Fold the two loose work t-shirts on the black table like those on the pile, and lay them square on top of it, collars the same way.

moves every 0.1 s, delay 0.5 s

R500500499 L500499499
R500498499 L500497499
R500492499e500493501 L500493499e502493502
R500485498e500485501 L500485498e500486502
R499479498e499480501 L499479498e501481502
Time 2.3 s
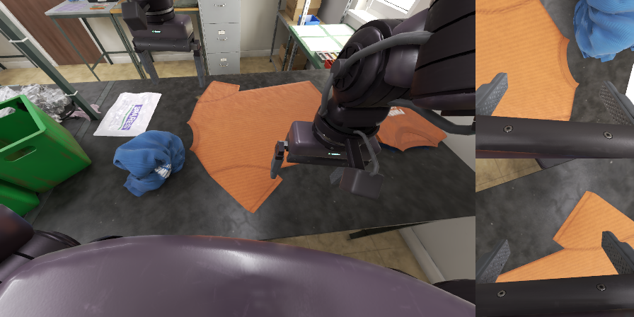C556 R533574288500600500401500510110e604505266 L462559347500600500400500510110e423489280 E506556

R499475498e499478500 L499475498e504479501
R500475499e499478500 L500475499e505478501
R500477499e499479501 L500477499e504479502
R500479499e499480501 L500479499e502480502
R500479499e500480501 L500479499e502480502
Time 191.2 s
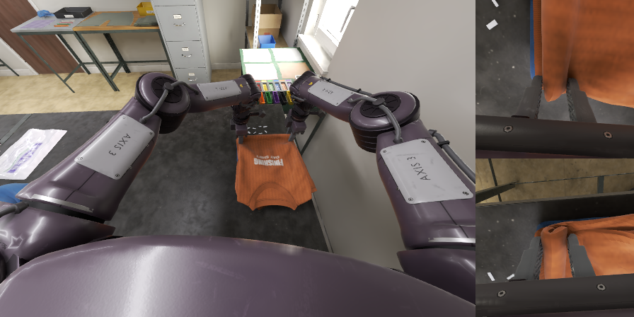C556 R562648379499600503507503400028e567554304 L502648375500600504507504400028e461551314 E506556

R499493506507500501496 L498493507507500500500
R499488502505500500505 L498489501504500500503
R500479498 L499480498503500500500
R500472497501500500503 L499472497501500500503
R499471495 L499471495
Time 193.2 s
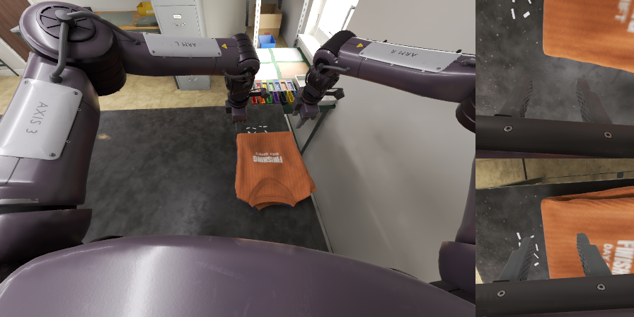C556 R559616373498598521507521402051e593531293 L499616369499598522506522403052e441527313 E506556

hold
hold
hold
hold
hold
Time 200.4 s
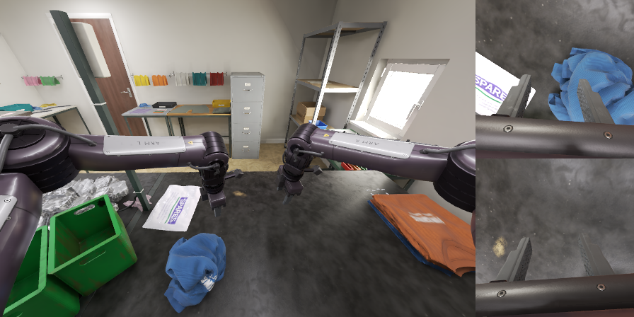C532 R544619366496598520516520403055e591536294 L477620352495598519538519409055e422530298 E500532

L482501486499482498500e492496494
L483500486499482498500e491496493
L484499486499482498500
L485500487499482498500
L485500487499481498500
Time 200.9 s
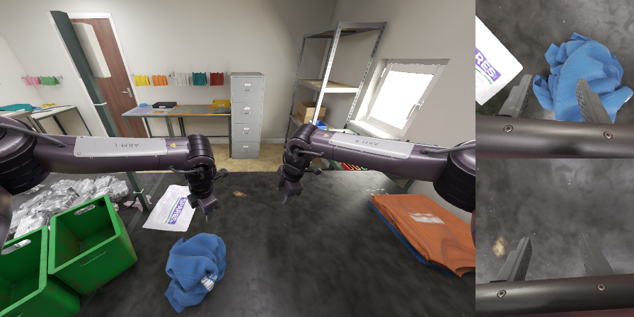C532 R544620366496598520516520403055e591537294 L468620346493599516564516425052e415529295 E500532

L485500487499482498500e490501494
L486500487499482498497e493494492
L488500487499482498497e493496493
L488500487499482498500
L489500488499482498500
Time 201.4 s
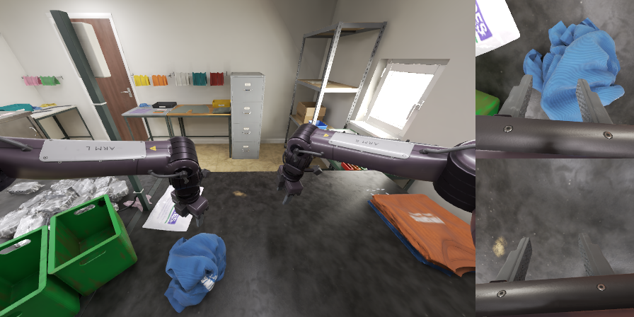C532 R544619366496598520516520403055e591536294 L459620338492599511588512454052e405528289 E500532

L489500488499482498500
L490501488499482498500
L491501487499482498500
L492500488499482498500
L493500488499482498500
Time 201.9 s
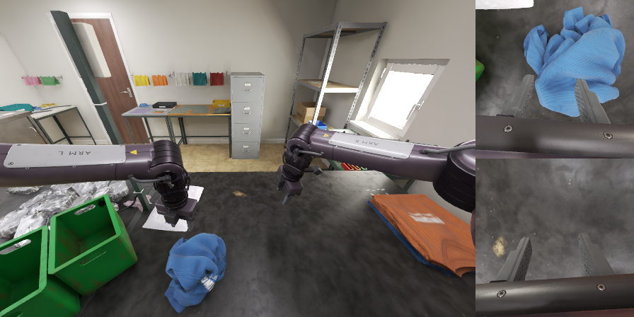C532 R544620366496598520516520403055e591537294 L452620332493600507598508484049e400527285 E500532

L494500488499482498500
L494500488499482498497e494501494
L495500489499482498500e497494493
L496501489500481498500e497495493
L498501488500482499500
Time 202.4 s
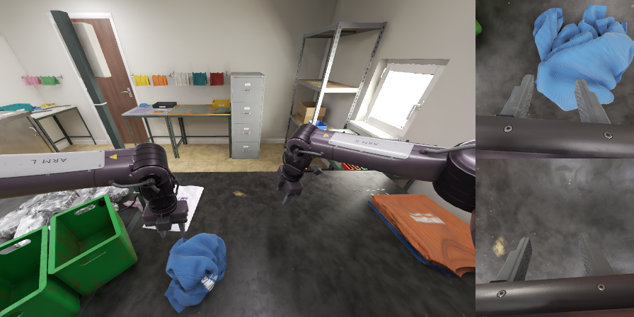C532 R544620366496598520516520403055e591537294 L447621326496600503597503522049e392532280 E500532

L498501489499482499500
L498502490499482499500
L499503489500482499500
L499505489500482500500
L499507489500482500500
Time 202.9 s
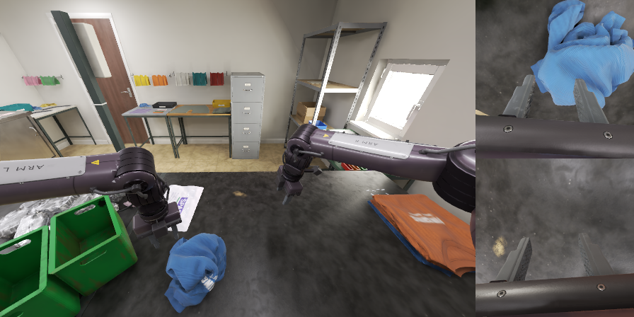C532 R544620367496598520516520403055e591537294 L444622320499600501585500552046e389531276 E500532

L499509490500482500500
L499510490500481500500
L499512490500481500500e500504501
L499513491500482500497
L500514491500482500500
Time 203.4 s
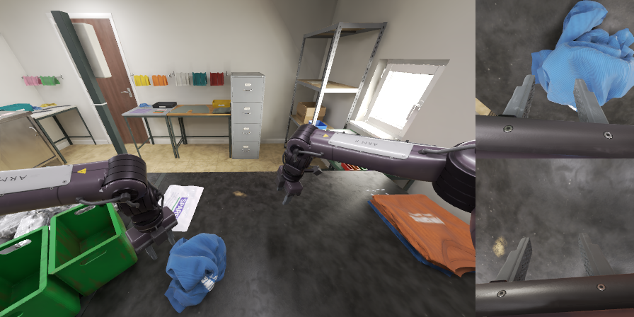C532 R544620367496598520516520403055e591537294 L443624315500600500562500578046e386534273 E500532

L500515491500482500500
L500515491500483500500
L500514492500484500500
L501513493500485500500
L501512493500486500500
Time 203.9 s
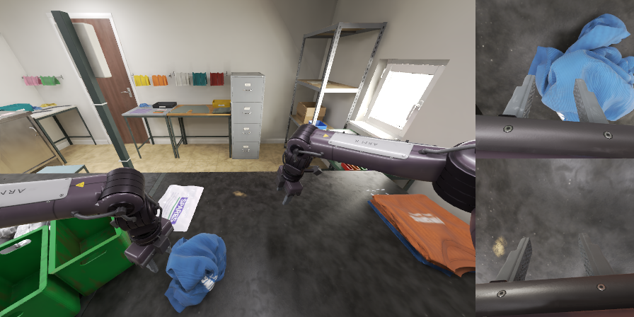C532 R544620367496598520516520403055e591537294 L442630310500600500531500595046e383537272 E500532

L501511494500488500500
L501510494500489500500
L501509495500490500500
L501508496500491500500e504501505
L501506496500493500500
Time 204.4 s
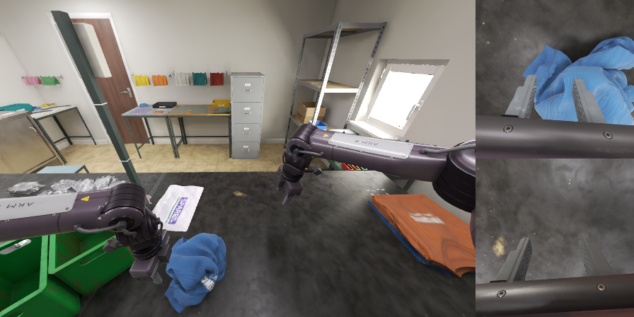C532 R544620367496598520516520403055e591537294 L442638306500600500499500600043e382542273 E500532

L501505497500495500500
L501503498501497500500
hold
L500499498500500500500
hold
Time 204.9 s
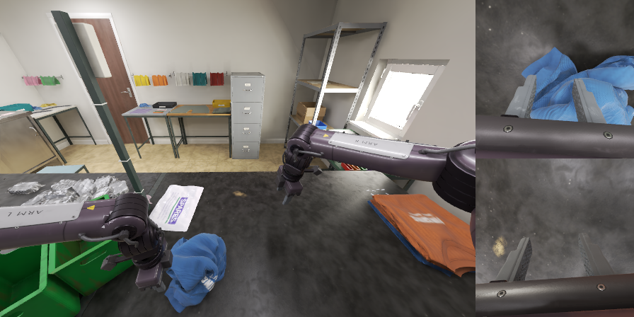C532 R544620367496598520516520403055e591537294 L443645304500600500477500597043e383544274 E500532

hold
L501505500
L501512500e501509505
L500517499e502515506
L500520499e503515507
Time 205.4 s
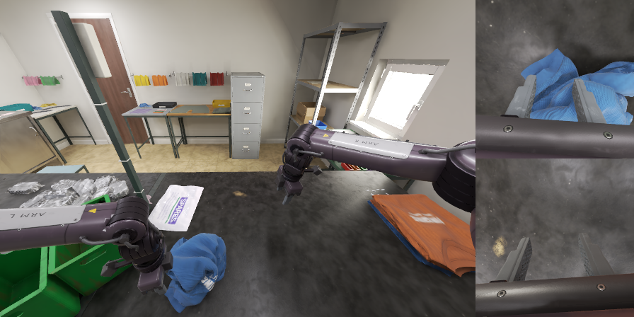C532 R544620367496598520516520403055e591537294 L443646303500600500473500596043e382545274 E500532

L501522499
L501522499e504515507
L500522499e503519506
L501521499500500500500
L501518499
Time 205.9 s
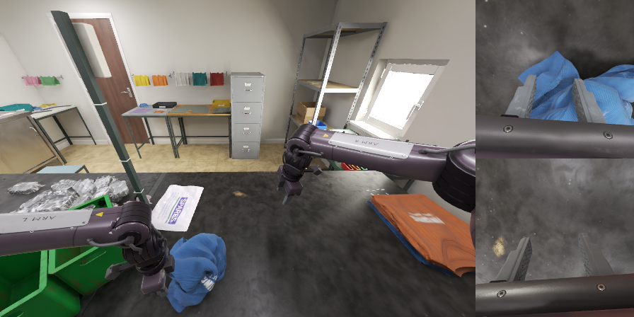C532 R544620367496598520516520403055e591537294 L443652303500600500473500596043e383549275 E500532

L500514499
L500507499
hold
hold
hold
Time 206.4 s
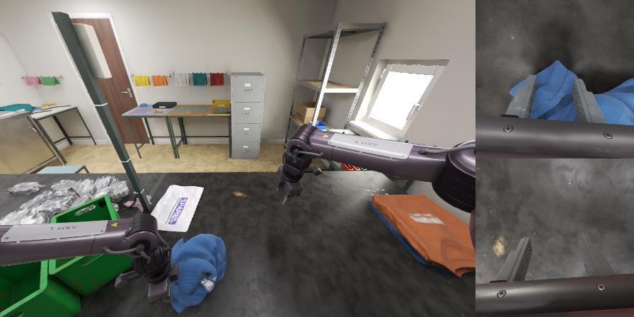C532 R544620367496598520516520403055e591537294 L443665304500600500473500596043e385558279 E500532

hold
L501499500
L502499500
hold
hold
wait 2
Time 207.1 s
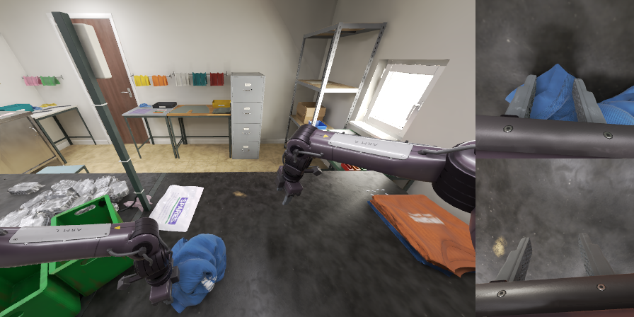C532 R544620367496598520516520403055e591537294 L443667304500600500473500596043e385559279 E500532

L500500499
L500501499
L500501499
L500501499
L500501499
L501501499
L501501499
hold
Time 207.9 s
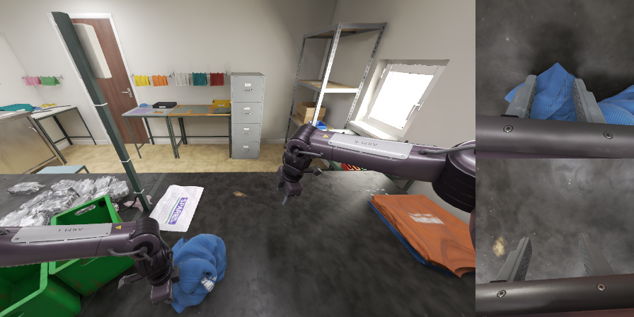C532 R544620367496598520516520403055e591537294 L443668304500600500473500596043e385559279 E500532

L500500499
L500501499
hold
hold
L500501499
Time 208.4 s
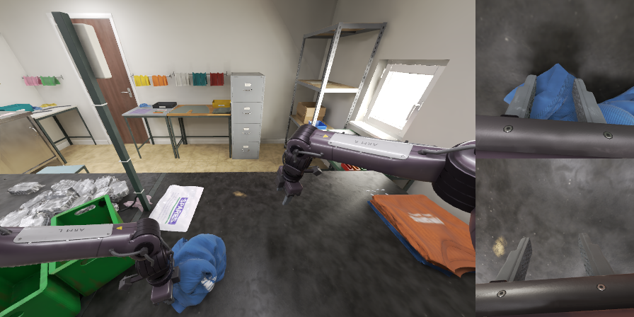C532 R544620367496598520516520403055e591537294 L443668304500600500473500596043e385560280 E500532

hold
L500500499
hold
hold
hold
L500501499
hold
L500501499
hold
L500502499
hold
L500501499
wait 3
L500501499500500500493
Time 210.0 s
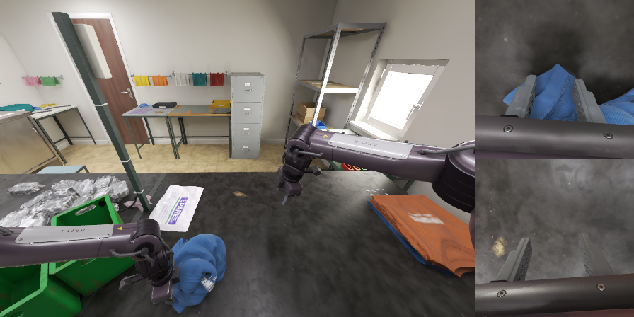C532 R544620367496598520516520403055e591537295 L443669304500600500473501596042e385560280 E500532

hold
hold
L500502499501500501504
hold
hold
L500501499500500500497
hold
L500502499
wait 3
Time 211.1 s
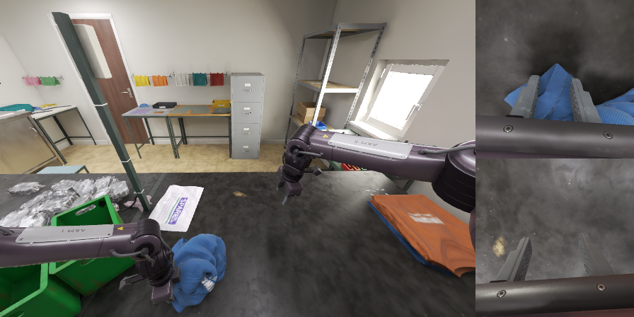C532 R544620367496598520516520403055e591537295 L443669304500600500474500596036e385560280 E500532

L499501499500500500495
hold
hold
hold
L500502500501499501496
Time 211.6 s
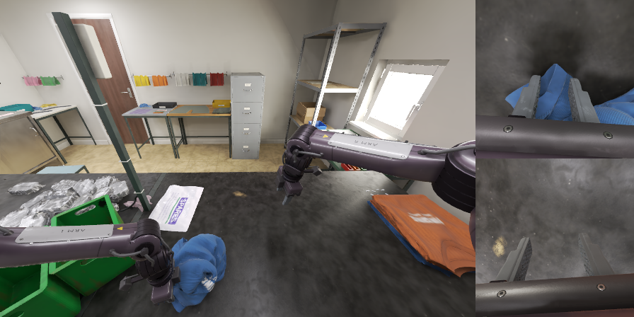C532 R544620367496598520516520403055e591537295 L443669304500600500474500596033e385560280 E500532

hold
hold
hold
L499502499500500500495
hold
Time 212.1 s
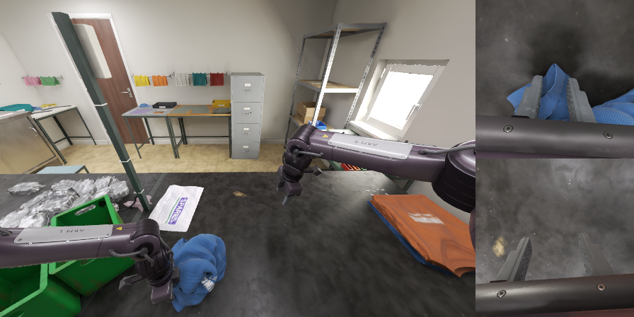C532 R544620367496598520516520403055e591537295 L443669304501600499473501596025e385560280 E500532

hold
hold
L499501500500500501495
hold
L500502500
hold
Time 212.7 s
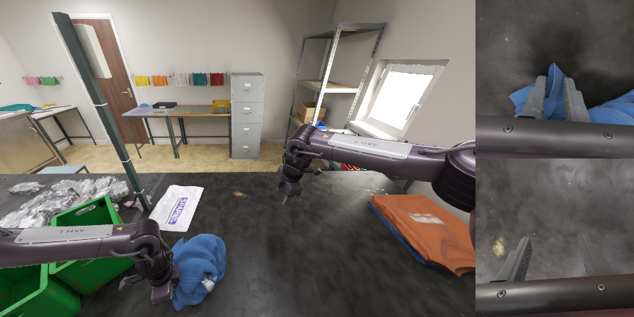C532 R544620367496598520516520403055e591537295 L443669304501600500473501596020e385560280 E500532

L500502499501500500496
hold
hold
hold
L500501499500500500494
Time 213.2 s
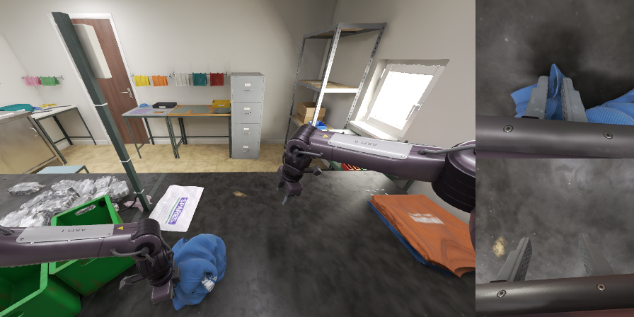C532 R544620367496598520516520403055e591537295 L443669304500600499473501596015e385560280 E500532

L500501499500500500494
L499502500
hold
hold
L500502499500500501490
hold
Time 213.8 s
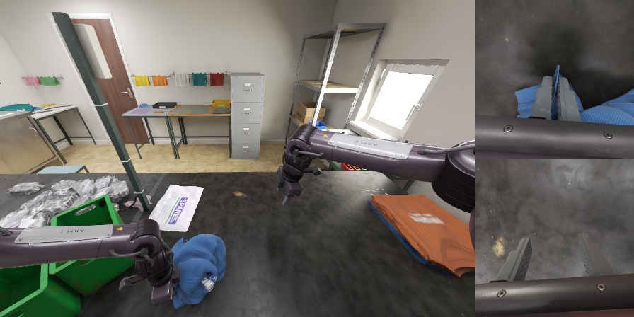C532 R544620367496598520516520403055e591537295 L443669304500600500473500596005e385560280 E500532

hold
hold
hold
hold
hold
hold
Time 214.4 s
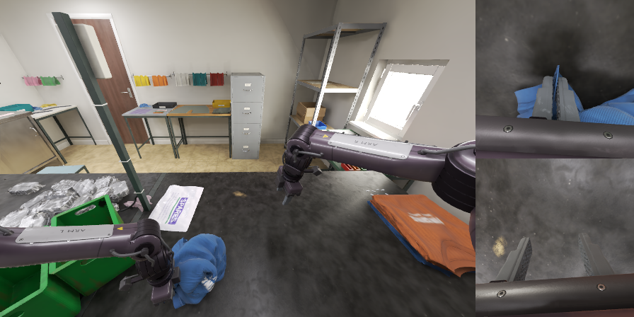C532 R544620367496598520516520403055e591537295 L443669304500600500474500596004e385560280 E500532

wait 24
L500501499
R501499498501498500500 L502498497
R502499498502497499500 L505495494
R503499497503496499500 L509492491
R502499496503495499500 L511489489
R503499496504494499500 L511487488
R504500496504494498500 L512486488
R504500496504493498500 L514484488
R504499496505492498503 L515482488
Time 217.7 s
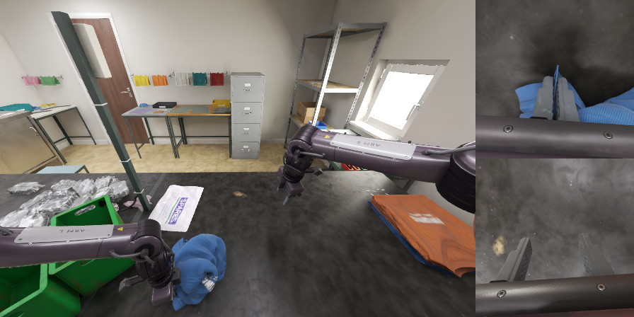C532 R545620366496598521519522404055e592537294 L445668302500600500473500596004e386560280 E500532

R504499496506491498500 L516480488
R505499495506490498500 L517478489
R505499495506489497500 L518475492501500499500
R505499495507489497500 L519473494502500499500
R505499494507489497500 L520472496503501498500e513484509
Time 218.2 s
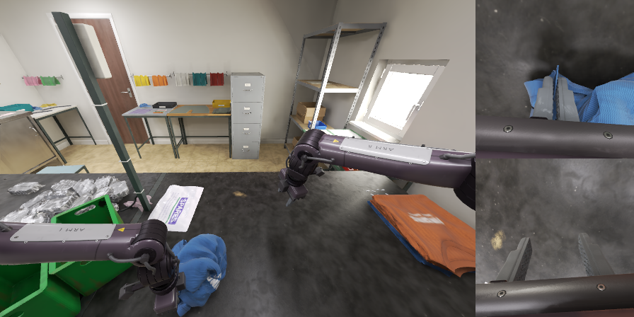C532 R547620365496596529533529410055e598536290 L452659296500600500473500596004e388557282 E500532

R505499494507489497500 L521471499504502498500e514481509
R505499495507489497500 L521470500505502498500e513473507
R505499495507489498503 L522470500505501497500e515472505
R505499494507489498500 L521469502504502497500e514478503
R504498494507489497504 L521468503504502497500e512477501
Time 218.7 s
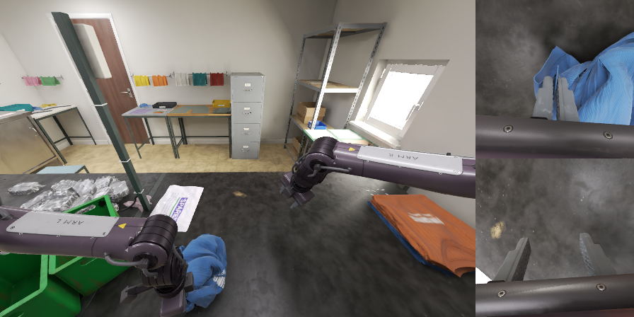C532 R549620363494592539550536421058e603537286 L461647292501600502474498596004e391553286 E500532

R504498494506489497500 L519468504504502497500e512476498
R504499494506489497500 L518468505505502498500e509478498
R504499494507489497500 L516468505505502497500e507479494
R504498494507489497500 L514468506505502497500e505474489
R504498494507489497500 L511468507504501497500e502477487
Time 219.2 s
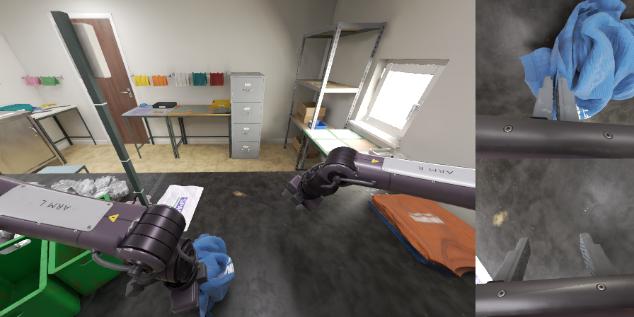C532 R552619360490587549567542439062e611538278 L473630293506599511477491597004e399540290 E500532

R503498494507488497503e513514484 L508468508505501498500e498484488
R503499494507488497500 L505469510507502498500e496489489
R504499494507489498504 L504469512508503497500e494491488
R503498494507489498500 L504469515509503497500e494491489
R503498494507489497500 L504469517509503498500e496492490
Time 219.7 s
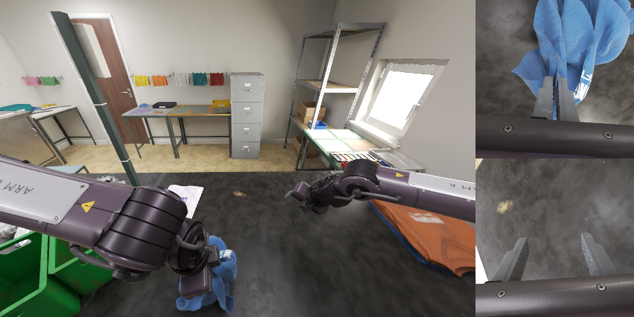C532 R554619358482580557582544463062e619542268 L482610297511597520479483596004e404523285 E500532

R503499494507489497500 L504469519510502498500e497494491
R503499494507489497500e507515483 L504470521510502498500e497495493
R503498493507489497500 L504469523510503497500e498493490
R504499493506489497503 L505469523510503497500e498487486
R503498493507488497500 L504469522510502498500e500488487
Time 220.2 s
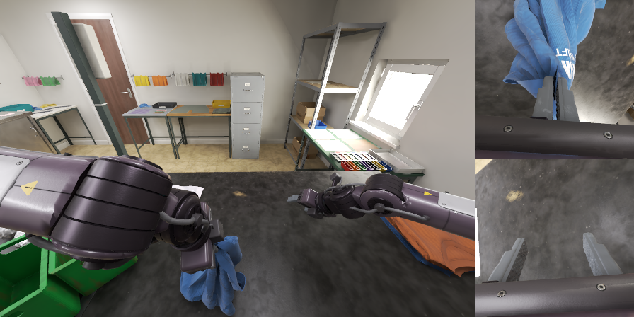C532 R556618355474574562589544485066e624548260 L485595304516594532482471594004e401518280 E500532

R503498493507488497504 L504469521510502498500e500493492
R503499493507489497500 L504468520510503497500e499498495
R503498494507489498500 L504467519510503497500e498498495
R503499493507489498500 L503468517510503497500e499498495
R503498493507489497500 L503467514509502498500e499496495
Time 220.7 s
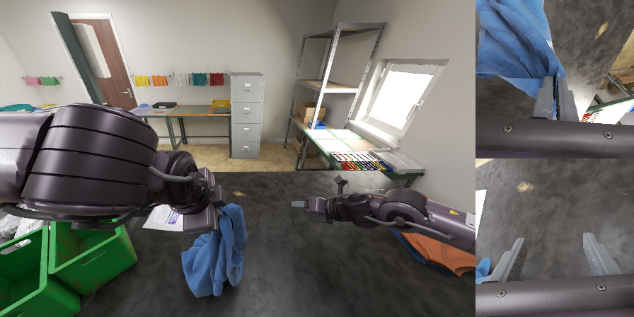C532 R559618352465568565592538510066e628554250 L488578317522586547485455588004e400513274 E500532

R503498492506489497500 L502466510507502498500e500495494
R503499492506489497503 L502466507505501498500
R502499493507489497500 L501466505503501499500
R503499493507489497500 L501467505
R503499493507489497500 L501466505
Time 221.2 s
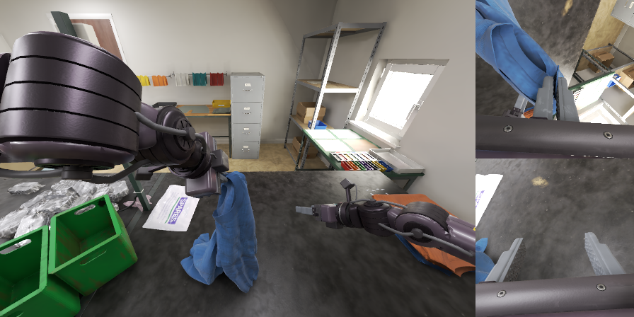C532 R561618349454561564589531535070e630558241 L490561328528575560487441580004e399510270 E500532

R503498492507489497500 L501466504
R503498492506489497500 L501467503e511489494
R503499493506490498500 L501469502e512488493
R502499494505491498503 L500470501
R501499494505491498500 L500472501
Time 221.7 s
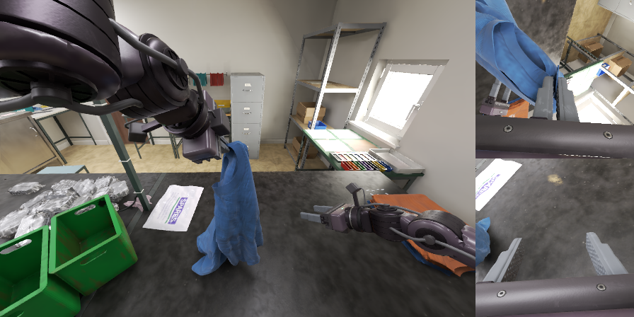C532 R563617346443555560579519558073e630561234 L492541333530571564488437576004e402506267 E500532

R501498494505492498500 L500475500
R502498495504493498500 L500478500
R502499495503494498500 L499480499
R501499495503495499500 L499482499
R500499496503496499500 L499485499e508493494
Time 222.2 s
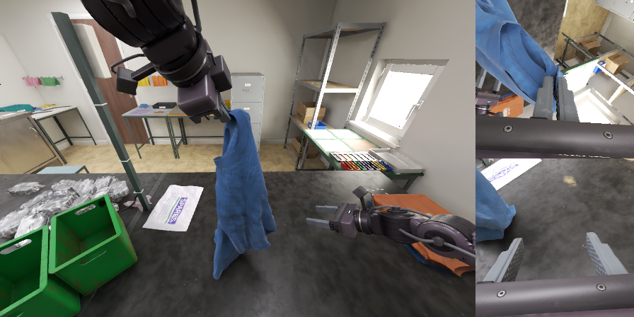C532 R565617343435552555568509572073e630562232 L493525334530571564488437576004e406501264 E500532

R500499497502496499500 L499488498e507493492
L499492498
hold
hold
hold
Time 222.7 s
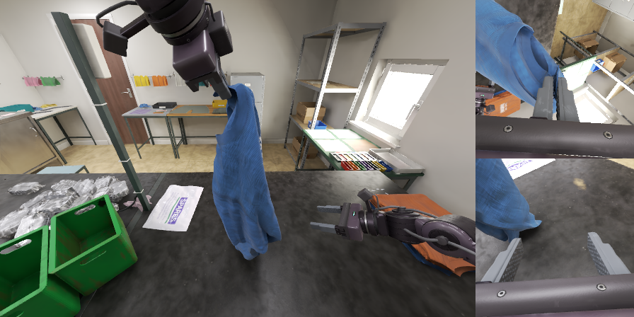C532 R566617340430550551560502580076e630562231 L494515335530571564488437576004e411497262 E500532

R499499498501500500500
L498499498
L497499498
L497499498
hold
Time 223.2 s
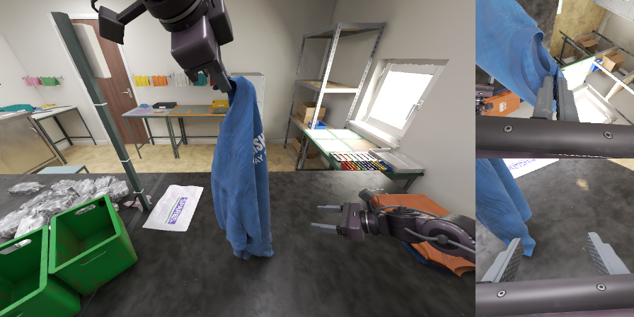C532 R566617340429550549557501582076e630562232 L494512335530571564488436576004e413495260 E500532

hold
hold
hold
R499497499 L498498498
R499493499e500493503 L498493498e501494501
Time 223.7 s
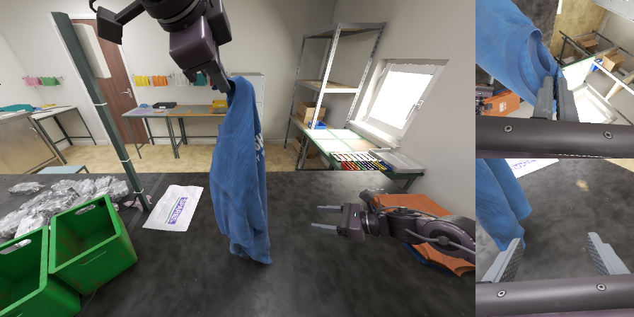C532 R566617340429550550557500582076e630562231 L493512335530571564488436576004e413495260 E500532

R499486499e500485503 L498487498e501487501
R499481499e500481503 L499481498e501482501
R499477498e500480502 L499476498e503479501
R499474499e500479501 L499474499e503478501
R499476498e500479502 L498476499e502479501
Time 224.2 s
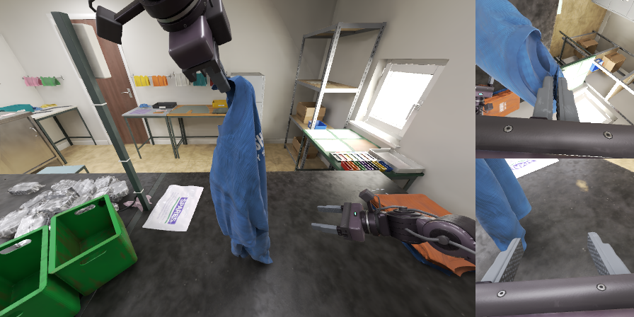C532 R566617340429550550557500582076e630562231 L493512335530571564488436576004e412496260 E500532

R499478499e500479502 L498478498e501480501
R498479499e500479503 L498479498e501480501
R498480499e500479503 L498481498e500481502
R499480499e500479503 L499480498e500481502
R499480499e500479502 L499479498e501480501
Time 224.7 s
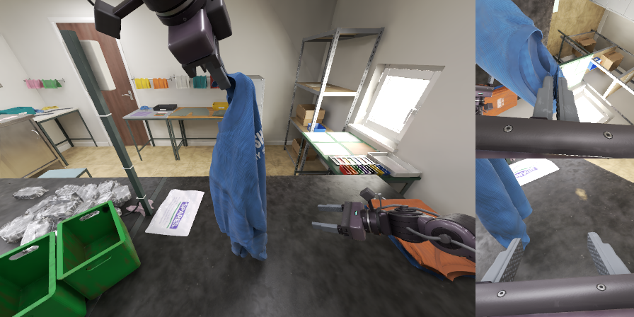C532 R566615340429550550557500582076e630563231 L493511335530571564488436576004e413496259 E500532

R499479498e500480502 L499479498e501480501
R499479498e500480502 L498479498e501480502
R499479499e500479503 L498479499e501480502
R499479499e500478503 L498479499e501480501
R499480499e500479503 L498480498e500480501
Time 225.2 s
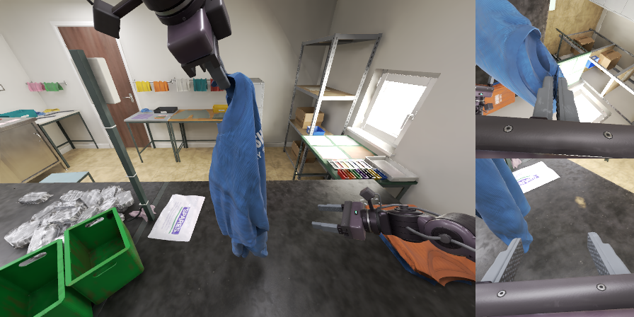C532 R566615340429550550557500582076e630563231 L493511335530571564488436576004e413496259 E500532

R498482498e500479503 L499482498e499481502
R499486499e500480504 L499487498e498484503
R499493498e500489504 L498493498e499491503
hold
hold
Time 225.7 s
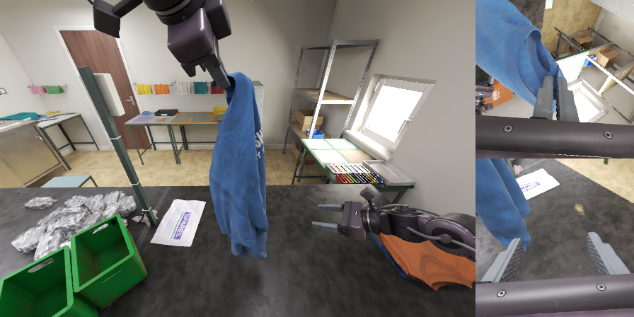C532 R566615340429550550557500582076e630563231 L493511335530571564488436576004e413496259 E500532

R499499499
L499499498
hold
hold
hold
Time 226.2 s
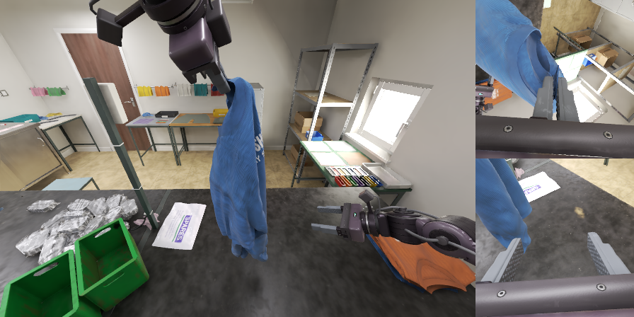C532 R566617340429550550557500582076e630562231 L493513335530571564488436576004e412496260 E500532

hold
hold
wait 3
R499500498498501501500
R500501497496503502500
R500502497494504502500
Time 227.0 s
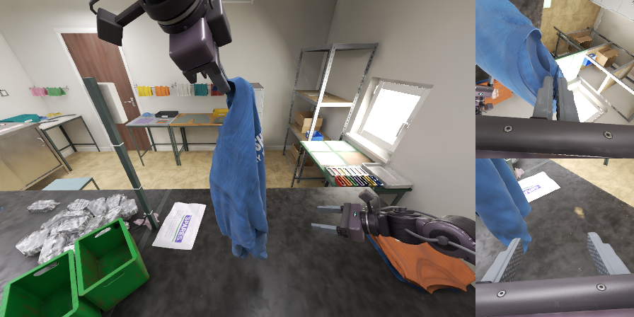C532 R566617340429550550557500582076e630562231 L493513335530571564488436576004e412496260 E500532

R500503497494504503500
R500504496493505504500
R501505496491506505500
R501506496490506505500
R500507496490507505500
R500507495489508506500
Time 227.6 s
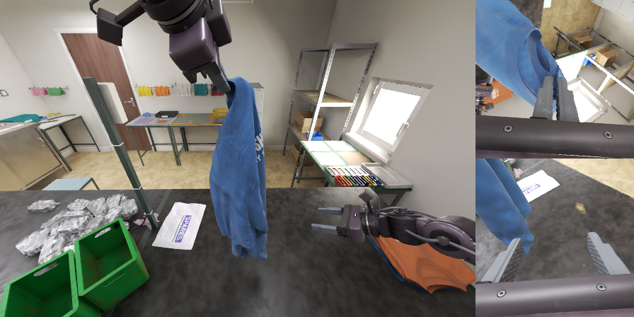C532 R567618339429551549561507579076e630562231 L493513335530571564488436576004e412496260 E500532

R501507495487508507500
R501508495486508507500
R500509495487509507500
R500510494487509507500
R500509494486509507500
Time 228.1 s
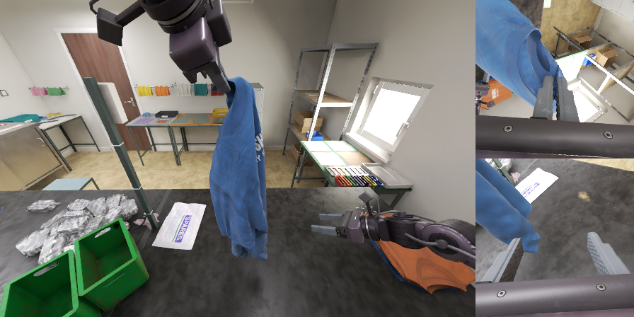C532 R567622338430553549568527568076e630562231 L493513335530571564488436576004e412495260 E500532

R500509494486509507500
R499509495486509507500
R498509495486509507500
R498510495486509507500
R499510495486509507500
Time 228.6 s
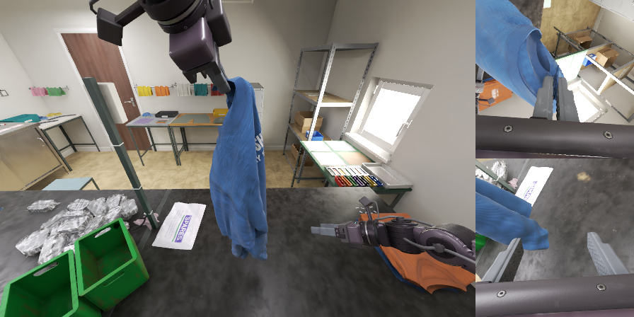C532 R568627336431555546572552546076e630562231 L493513335530571564488436576004e412495260 E500532

R499509494486509507500
R499509494487509507500
R498510494487509507500
R498510495486509507500
R498510495486509507500
